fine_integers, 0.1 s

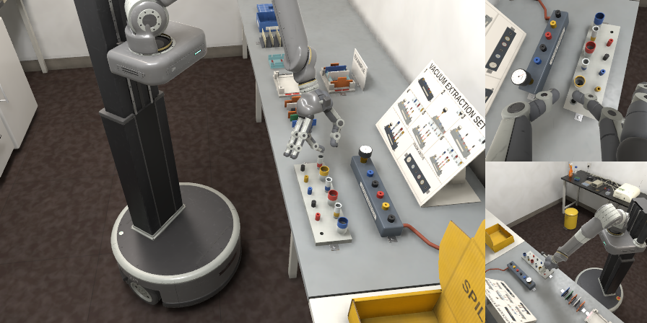R 637 112 124, 51 -23 -83, -58 -81 -13, 23, tips 0 -24 176, 30 123 158, 0 22 178, -30 124 158. Base. Camera 1005 -917 1006, -42 62 -67, 84 54 -3
63680,11214,12411,27879,-9551,9077,2265,0,-2439,17570,3034,12321,15841,0,2156,17801,-3034,12416,15755,0,0,0

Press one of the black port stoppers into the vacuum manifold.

62308,10357,12048,28006,-7687,10280,2332,0,-2423,17602,3034,12510,15730,0,2199,17814,-3034,12465,15709,0,0,0
